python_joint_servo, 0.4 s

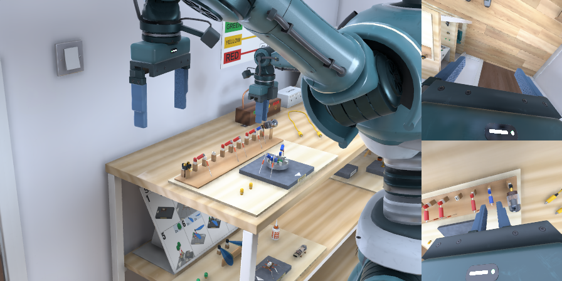R joints 50 52 -43 52 -116 86 0, 509 -526 101, 0 0 -100, -14 -99 0, 22. L joints -29 126 41 119 121 -81 47, 370 265 372, 0 0 -100, 0 100 0, 110. Torso joints 481. Base. Camera -93 944 647, 44 -82 -37, -87 -49 3
right.servo_j([0.880, 0.903, -0.750, 0.907, -2.033, 1.502, -0.008])
right.gripper.move(0.022)
left.servo_j([-0.498, 2.201, 0.709, 2.072, 2.104, -1.408, 0.827])
left.gripper.move(0.110)
torso.move(0.481)
base.move(0.000, 0.000, 0.000)

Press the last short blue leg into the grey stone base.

right.servo_j([0.871, 0.896, -0.753, 0.895, -2.035, 1.483, -0.015])
